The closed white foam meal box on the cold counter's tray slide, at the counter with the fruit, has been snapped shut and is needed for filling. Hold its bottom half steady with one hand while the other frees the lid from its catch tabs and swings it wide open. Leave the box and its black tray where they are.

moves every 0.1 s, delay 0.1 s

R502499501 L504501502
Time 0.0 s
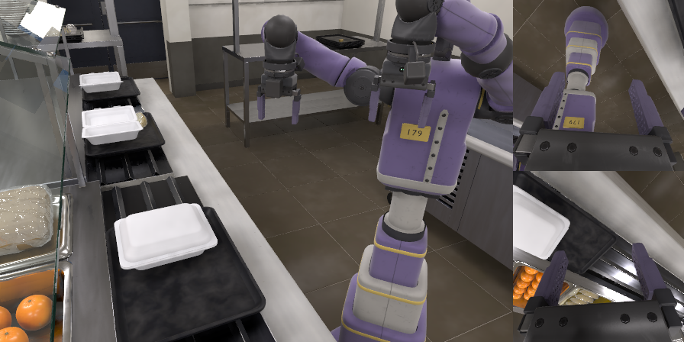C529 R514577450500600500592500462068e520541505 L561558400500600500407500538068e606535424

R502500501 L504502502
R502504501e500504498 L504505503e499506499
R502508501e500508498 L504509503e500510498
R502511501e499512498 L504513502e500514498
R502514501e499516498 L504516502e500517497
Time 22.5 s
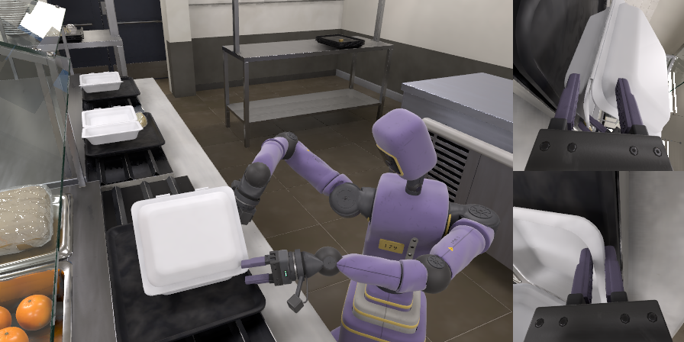C529 R482657449456588483582547532012e525618509 L495651409402517499483402500037e598647405

L505499495499496500500
L505499494500496500500
L505499494500496501500
L506500493500496501500
L506500491500497499500
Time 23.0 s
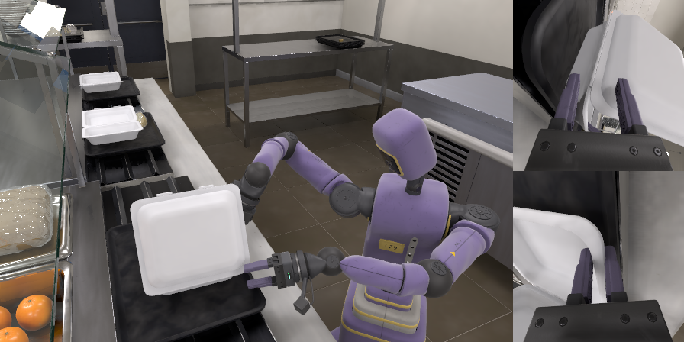C529 R482657449456588483582547532012e525618509 L496651405402517492483401499037e598650404

L506499490500497498497
L507499488500496498500
L508499486500496498500
L509500484500496498493
L509501484501496497482
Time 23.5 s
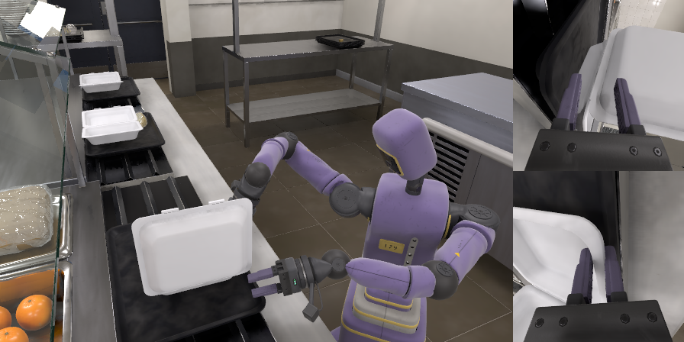C529 R482657449456588483582547532012e525618509 L499651397403520485480402497028e600649402

R499498502 L507502486501497496500
R496498504500499500500 L505503491501498496493
R491499507 L506505495501499496500
R486499509500499500500 L508506497501500495500
R484499510500498500500 L509505498501500494500
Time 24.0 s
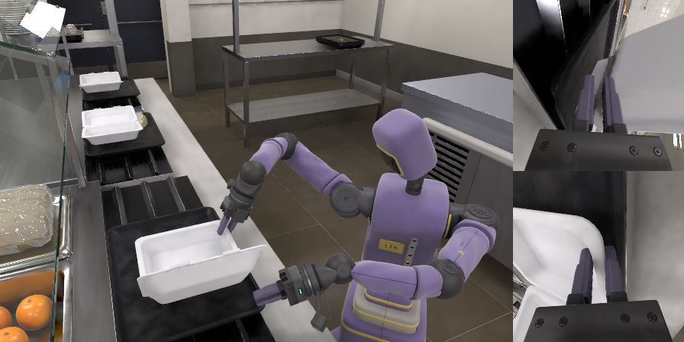C529 R478656451457588483582547533012e525619509 L501653391406528482472404495009e602647401

R482499511 L508504499501500493500
R485499510500499501500 L506503501501500495500
R490500507 L504501501500500498503
R495500504 L503500501500500500503
L503499501500500500503
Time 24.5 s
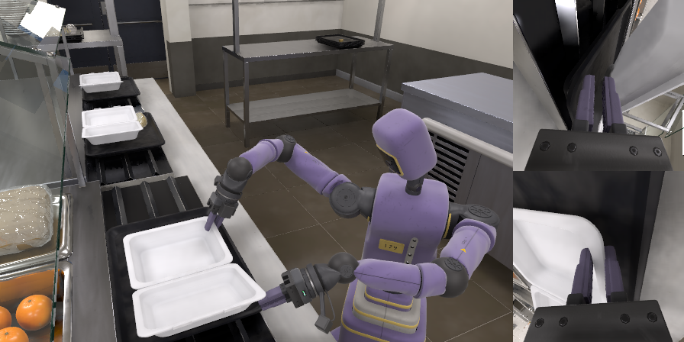C529 R470657455457588482581547535012e524621510 L503655390408536482465407494009e603644400

L503499502500500500496
hold
hold
hold
hold
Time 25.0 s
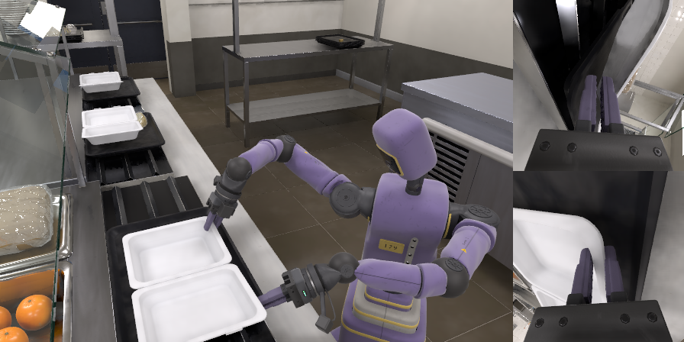C529 R470657456456588482581547535012e524621510 L504655390408536482465407493005e603644399

hold
L501499500
hold
R501499501
hold
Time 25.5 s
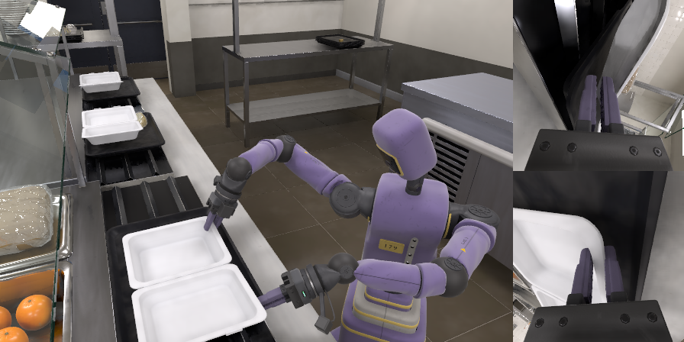C529 R470657456456588482581547535012e524621510 L503655390408536482465407493005e603644400

hold
R502499501500500500524 L511497505e506497495
L522494509500500500540e517496487
L531488511500500500540
R502497501 L534482512500500500540
R506489504 L533476511500500500540
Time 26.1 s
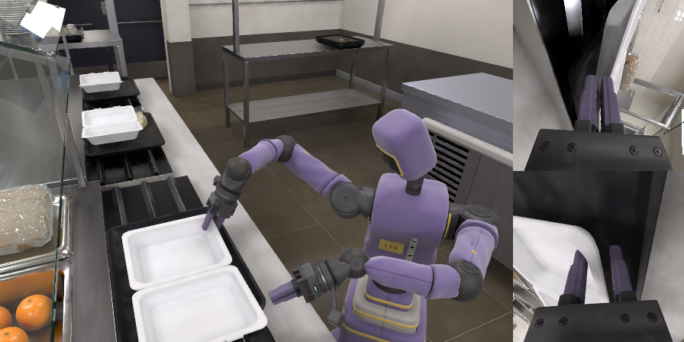C529 R470657456457588482581547535030e524621510 L511652393408536482465407493005e610643394

R510480507500500500532 L530474509500500500540
R513471511 L523477506500500500534
R514465514 L516483504
R514463517 L508491502
R513464517 L503496501
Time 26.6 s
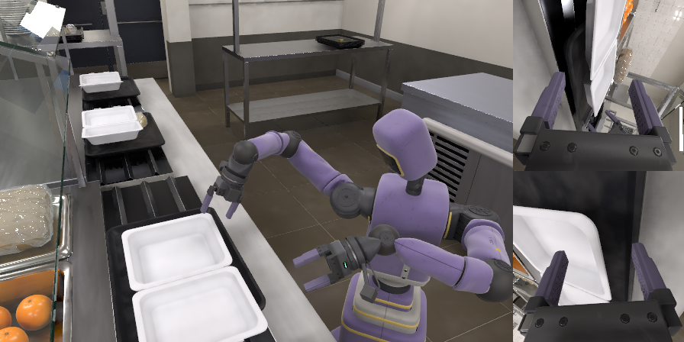C529 R475645460457588482581547535068e528618512 L525641396408536482465407493068e621637390

R510472514
R507481510e506492500
R504490506
hold
hold
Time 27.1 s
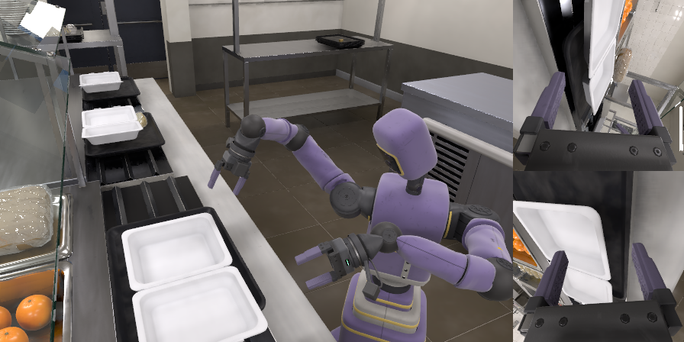C529 R479632466457588482581547535068e533614514 L525640396408536482465407493068e621636390

hold
hold
hold
hold
hold
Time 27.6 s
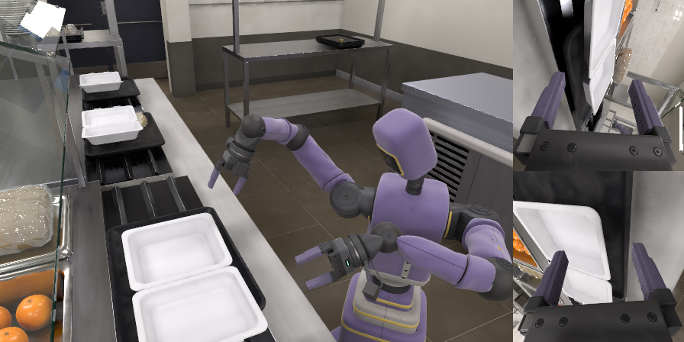C529 R479632466457588482581547535068e533614514 L525640396408536482465407493068e621636390

hold
hold
hold
hold
hold
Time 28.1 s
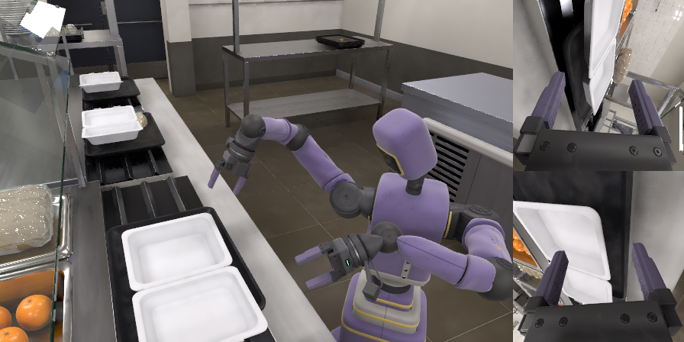C529 R479632466457588482581547535068e533614514 L525640396408536482465407493068e621636390

done
